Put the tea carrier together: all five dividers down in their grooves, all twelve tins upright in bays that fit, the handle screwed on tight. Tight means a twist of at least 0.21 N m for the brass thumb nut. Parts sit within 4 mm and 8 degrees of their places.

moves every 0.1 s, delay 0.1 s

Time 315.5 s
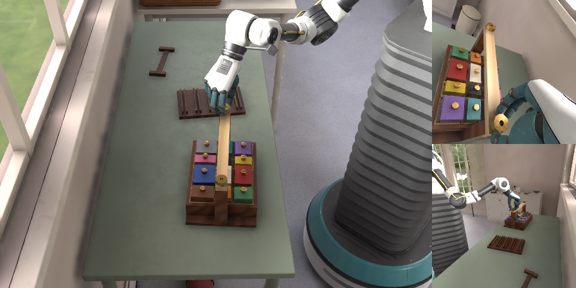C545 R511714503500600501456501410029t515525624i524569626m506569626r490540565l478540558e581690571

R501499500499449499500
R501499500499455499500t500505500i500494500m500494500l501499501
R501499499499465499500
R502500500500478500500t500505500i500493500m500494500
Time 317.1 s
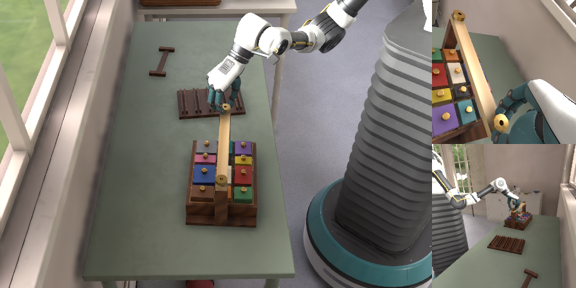C545 R511714503500600499416500445021t515528624i524563625m506564625r491540559l479540554e589695564

R501500499501554500500l500501498
R501500499501554500500r499501499
R502500499501555500500
R502500499501555500500
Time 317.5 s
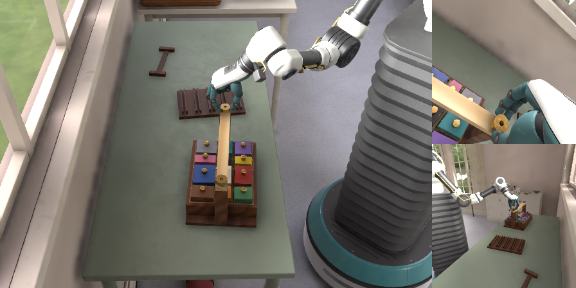C545 R511714503500600499401500515021t515527624i524563625m506564625r490541557l479541552e595695545

R501499499501551500500t504513497r500501499l500501499
R501499499501545499500
R502499499500535499500
R502499499500523499500t503509498i499496499m500495498
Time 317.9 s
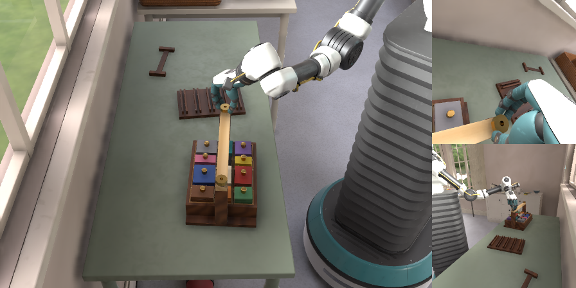C545 R511714503499600500433500574021t514527624i524562625m506564625r490542556l478542551e592686531

R501499499500504500500t501502500i500499500m500499500
R501500499500488499500t500498500i500501500m500501500
R502500499500472499500t500496500i500503500m500503500
R502501500500462499500i500503500m500503500
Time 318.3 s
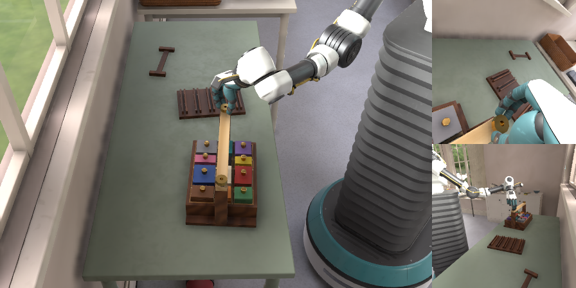C545 R511714503499600500442500582023t515526625i524563625m506565626r490542556l478542550e590683529

R502501500500453500500
R502501501500448500500t499500500i500503500m500502500r500500501l500499501
R502500501500446500500t500501500r500499502l500498504
R501500500500445500500r500498506l500499503
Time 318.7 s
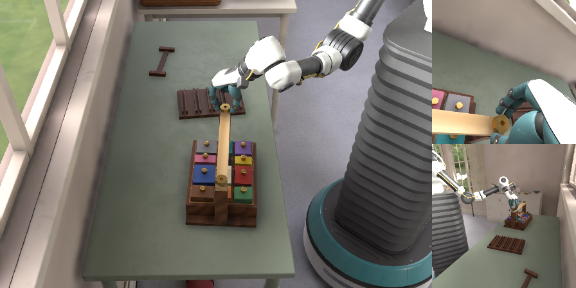C545 R511714503500600500407500536029t514523624i524566625m506568625r490542556l478542551e595693540

R501500500500445500500r500500505l501499505
R501501500500445500500r500499503l501499503
R501501500499445500500r500500502l500500502
R501500500499445500500r500500502l500500502
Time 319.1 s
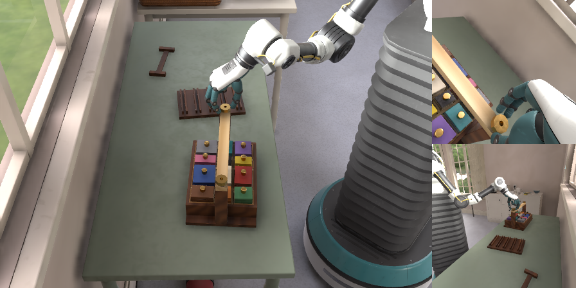C545 R511714503500600501407500464030t514524624i524568625m506569625r490541562l479540556e592696558

R502500500499445499500r500500502
R502500500500446499500r500500502
R501500500500446499500r500500502l500500502
R500500500499446499500r500500502
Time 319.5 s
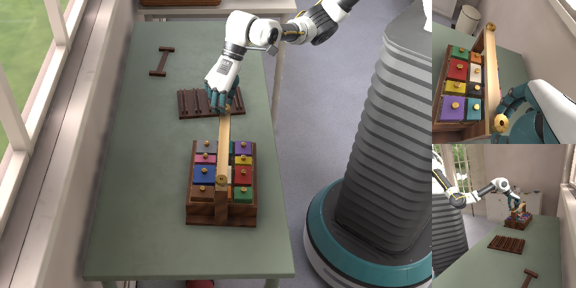C545 R511714503499600501455501411030t514524624i524568625m506569625r490541564l478540558e581690571

R500500500499450499500
R501499500499455499500t501505500i500495500m500495500r500499501
R502499499500465499500
R502499500500478499500t500505500i500494500m500495500l501499500
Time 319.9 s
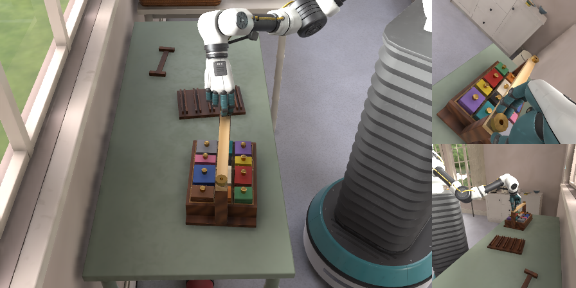C545 R511714503499600500522500402028t515525624i524567625m506568625r490541566l478540559e571680564

R502500501500496500500t500500499i499499500m500495500
R502500501500512500500t499502500i499498500m500499500
R502501501500528500500t500506499i499496499m500498499r500500499
R501501501500539500500t501511498i499494498m500496498r500500497l500501498
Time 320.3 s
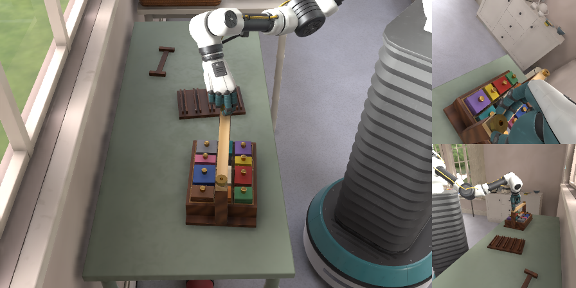C545 R511714503500600500536500407024t515526625i524565626m506563626r490540566l479539559e570677561

R501501501500548500500t502512497i499493498m500495498l501500497
R502501500500552500500t503512497m499494498r500500497l501500497
R502500499500554500500r500500497l501500497
R502500499500555501500i499492498r500500497
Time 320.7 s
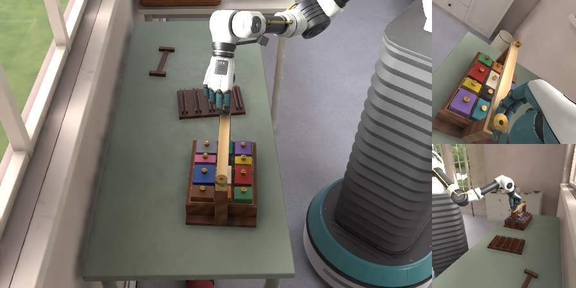C545 R511714503500600501475501403021t514529624i524564626m506563626r490540563l479539557e578686571

R502500499500555501500t504511497r500500497l500500498
R502500499500555501500r500500497l500500498
R501500499500555500500
R501500499500555500500r500501498l500501498
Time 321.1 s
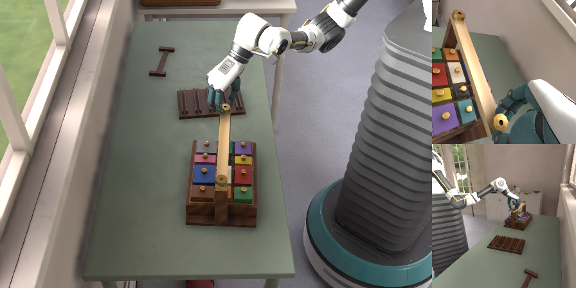C545 R511714503500600500416500445020t514528624i524564626m506563625r491539560l479539554e589695564

R502500499501556500500
R502500498501556500500
R501500498501556500500t504512497m500496498r499501499l500501499
R501500498501554500500
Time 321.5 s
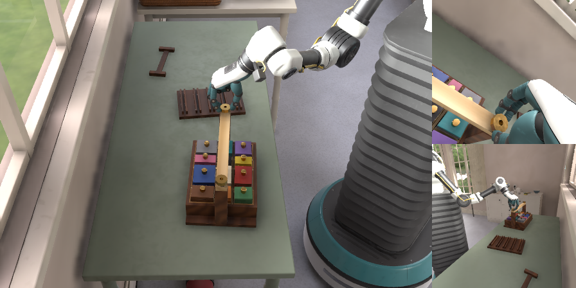C545 R511714503501600499401501516020t514528624i524564626m506562625r491540558l479540552e595695545

R501500498501551500500
R501499498501545500500r500501499l500501499
R501499498501535500500
R501499498501524500500
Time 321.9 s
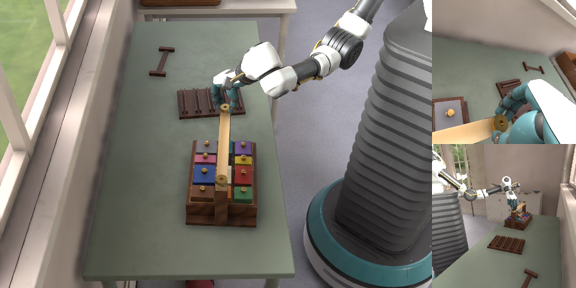C545 R511714503500600499433500574021t514528624i524563626m506562625r490541557l478541551e591686531

R501499499500512500500t505512497r500502499
R501499499500505500500
hold
hold
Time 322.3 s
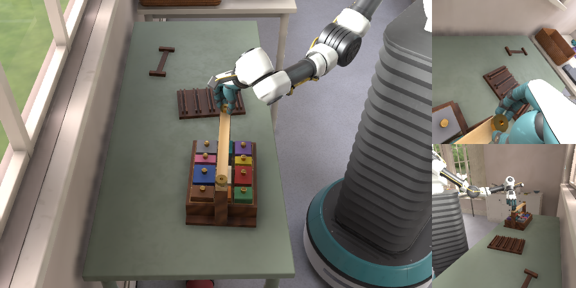C545 R511714503500600500451500587021t514528624i524564626m506562625r490543556l478542551e589681527

R500500498500493500500t504509499i499495499m500497499
R500500498500484500500t501502500i500499500m500499500
R501500499500471500500t500499500i500501500m500501500
R501500499500461500500t500497500i500503500m500503500
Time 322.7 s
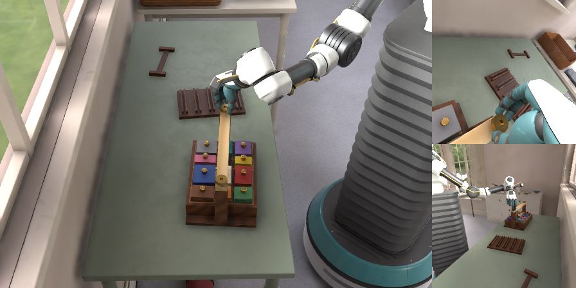C545 R511714503500600500444500583021t514527625i524564626m505563625r490543556l478542551e590682528

R501500499500452500500t500496500i500504500m500504500
R501500499500447500500
R502500500500445500500t500499500
R502500501500444500500m500502500r500499502l500499501
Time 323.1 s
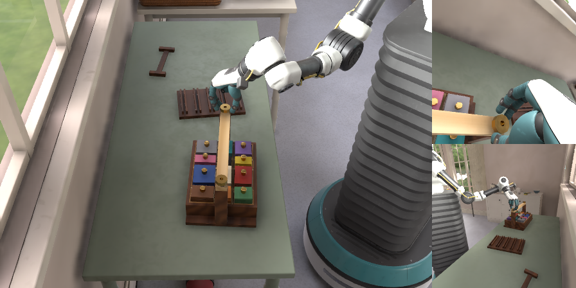C545 R511714503500600500407500537029t514524625i524568626m505567625r490543556l478542551e595693540

R501500501500444500500t501501500m501502500r500498506l501498505
R501500500499444500500i500500499r500498504l500498504
R501500499499444500500r500498507l501498504
R502501500499445500500l500499505
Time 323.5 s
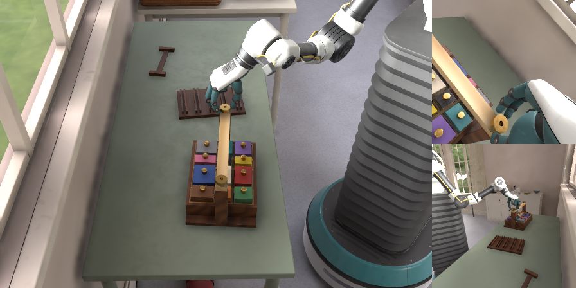C545 R511714503500600501407500463030t514524625i524569626m506569626r490541560l479540554e592696558

R501501500500445499500
R501500500500445499500r500500502
R501499500499445499500
R501500500499445499500
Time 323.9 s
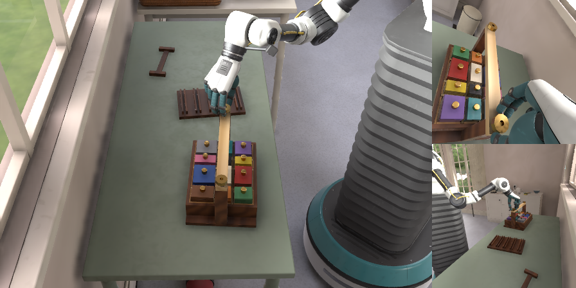C545 R511714503499600501457501410030t515524625i524569625m506569626r490540565l478539559e581690570

R501500500499449499500
R501499500500454499500t500506500i500495500m500494500
R501499500500464499500
R502499500500476500500t500506500m500494500
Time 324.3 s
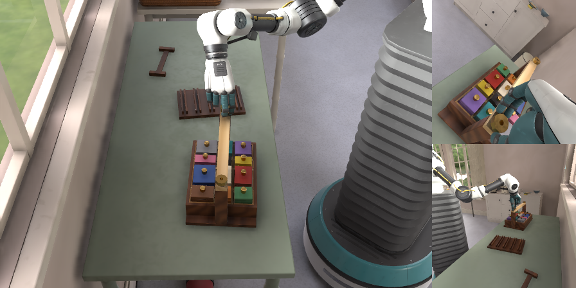C545 R511714503499600500524500403028t515525625i524568625m506568626r490540566l478539559e571679563

R502500500500494500500t500501499i499495500
R502500500500510500500t500506498i499498499
R501501501500527500500t500511497i499497499m500496498r500500498l501500498
R501501501500539500500t501516496i499497498m500495497r500500497
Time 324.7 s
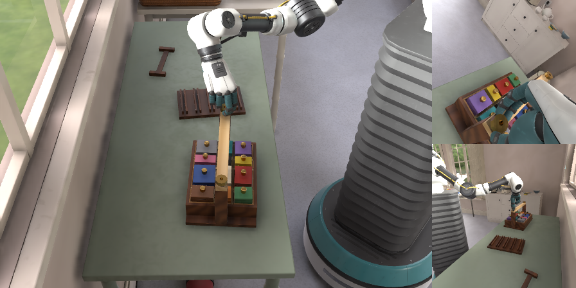C545 R511714503500600500538500408023t515525625i524564626m506563626r490540566l478539559e569676559

R501500501500548500500i499496499l501501497
R502500499500553500500t501513497i499495499r500500497
R502500499500555501500m499493498r500500497l501500498
R502500498500556501500t501512497r500500497l500500498
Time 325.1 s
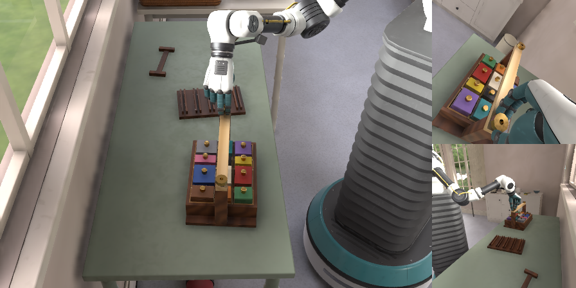C545 R511714503500600501480501402022t515528624i524565625m507565625r490540563l479540556e577686571

R501500499500556501500
R501500499500556500500m500493497r500500497l500500498
R501500499500555500500
R501500499500556500500r500501498l500501498
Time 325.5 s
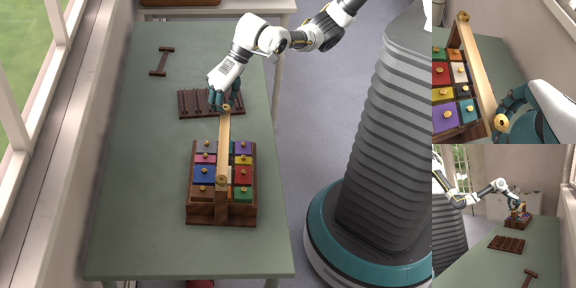C545 R511714503500600500419500442022t514528624i524564625m506564626r491540559l479540554e589695565

R501500499501556500500
R501500499501557500500
R501500499501557500500t503513497r499501499l500501499
R501500499501555500500
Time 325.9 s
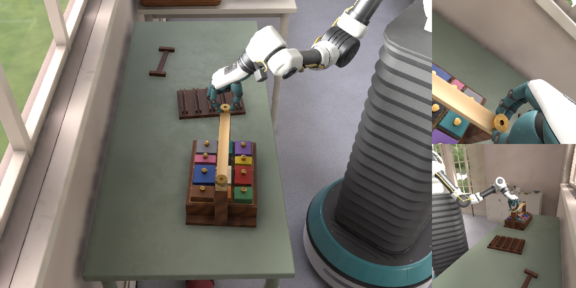C545 R511714503500600499401500513022t514528624i524564625m506564626r491541558l479541552e596695546

R501500499501552500500
R501499499501546499500r500501499
R501499500501536499500
R501499500501524499500t503510498i500497499m500495498
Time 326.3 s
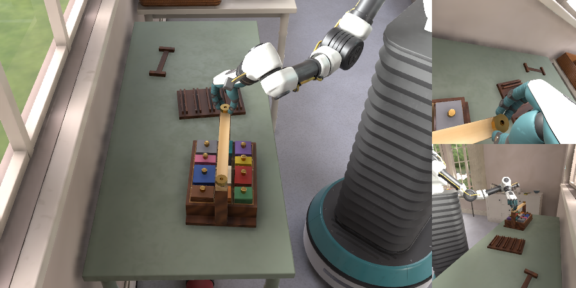C545 R511714503499600499432500574022t514528625i524564625m506564625r490542557l478541552e592686531

R501499500501506500500t501503500i500499500m500498500
R501500500500490499500t500499500i500501500m500501500r500499500
R502500500500473499500t500497500i500504500m500503500
R502500500500462499500t500496500i500504500m500504500
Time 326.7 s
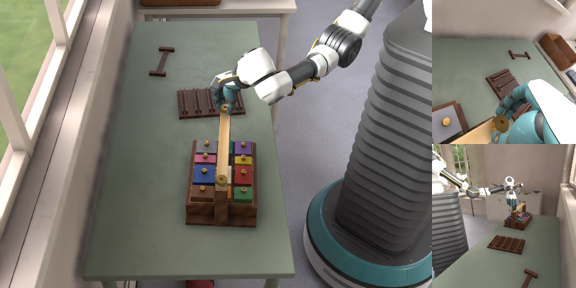C545 R511714503499600500443499582023t514527625i524564625m506565626r490542556l478541551e590683529

R502501500500453500500m500503500
R502501500500448500500t500499500r500499502l500499501
R502501501500445500500t501501499i500501500r500499504l500499504
R501500500500444500500r500501505l500499503
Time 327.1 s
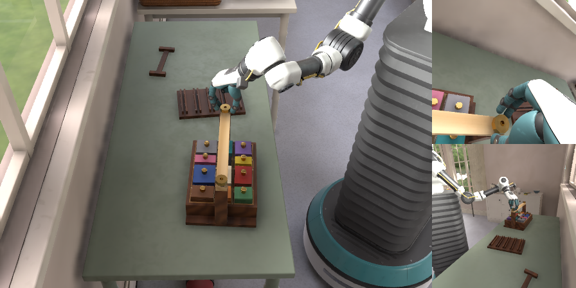C545 R511714503500600500407500537031t514523625i524568625m506569626r490541557l478541552e595693540

R501500500500444500500t501501500r500500506l501499505
R501500500500445500500l501499504
R501501500499445500500r500499503l501499504
R501501500499445500500r500500502l500500502
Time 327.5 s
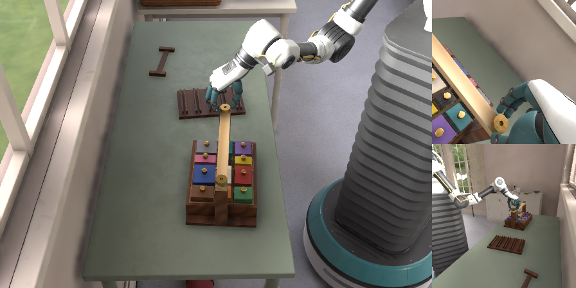C545 R511714503500600501407500463030t515524624i524568625m506569626r490540564l479539557e592696558

R502501500499445499500
R502500500500444499500
R501499500500444499500r500500501
R500500500499445499500
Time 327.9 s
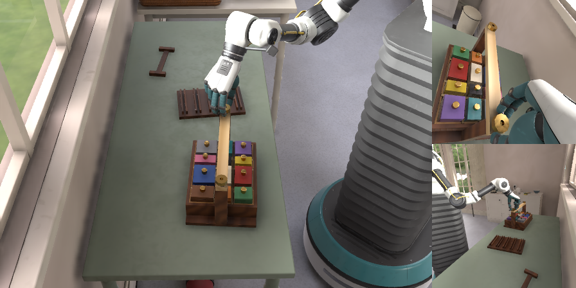C545 R511715503499600501457501410030t515524625i524569625m506569626r490540565l479539559e581690571

R500500500499449499500
R501499500499454499500t500506500i500495500m500494500
R502499499500464499500
R502499500500476499500t500506500i500495500m500494500
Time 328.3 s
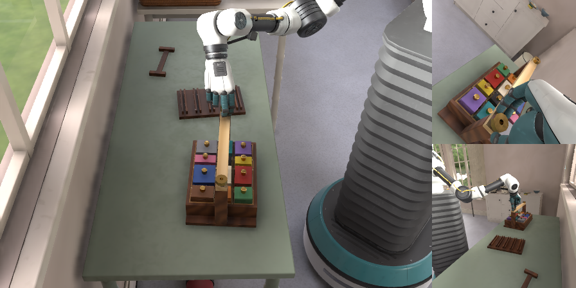C545 R511715503499600500524500403028t515525625i524568625m506568626r490540566l479539559e571679563

R502500500500493500500t500502499i500499500m500498499
R502500501500509500500t500507498i499497499m500497498r500500499
R502501501500525500500t500512497i499495499m500495498r500500497l500500498
R501500501500537500500i499495498l501500497
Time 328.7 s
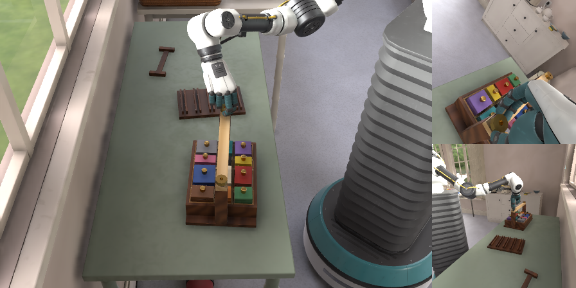C545 R511714503500600500539500408023t515527625i524565626m506564626r490540566l479539559e569676559

R502500500500545500500t502510498i499496499m500496499r500500497
R502500500500550500500i499495498m499495498r500500497l501501498
R502500499500551500500i499495499r500500497l500500498
R502500499500553500500t503510498r500500497l500500498
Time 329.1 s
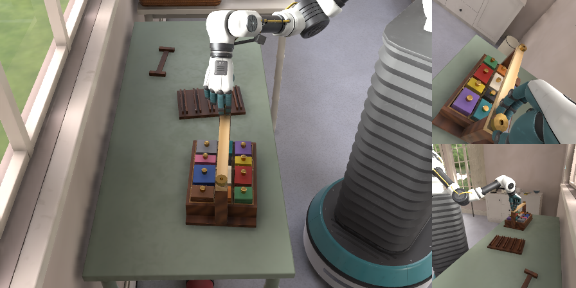C545 R511714503500600500484500401021t514529625i524565625m506564626r490540562l479540556e576685570

R502500499500552501500t503512497i499494499r500500497l500500498
R502500499500552501500i499494498m500495498l500501498
R501500499500549501500t504512497r500501497l500501498
R501500499500544500500l500501498
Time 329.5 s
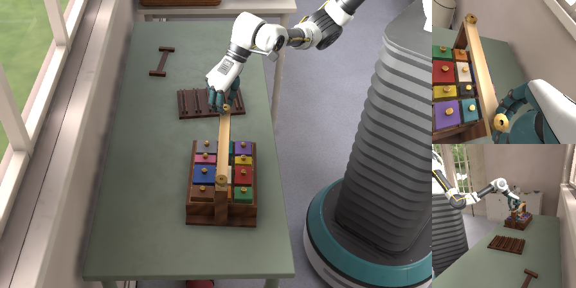C545 R511714503500600500424500435021t514529625i524565626m506563625r491540559l479540553e588694566

R501500499501534500500
R501499498501524500500r499501499l500501499
R501499498501513500500
hold
